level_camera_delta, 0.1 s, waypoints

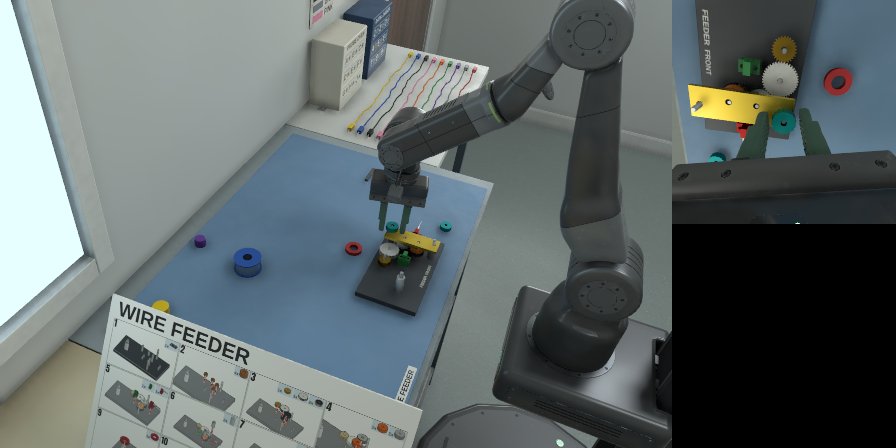R 171 763 916, 0 100 -1, -99 0 15, 33. Base. Camera 1688, 4 64 77, 100 -7 0

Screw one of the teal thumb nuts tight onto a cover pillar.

R500501500501444500500 B500500499
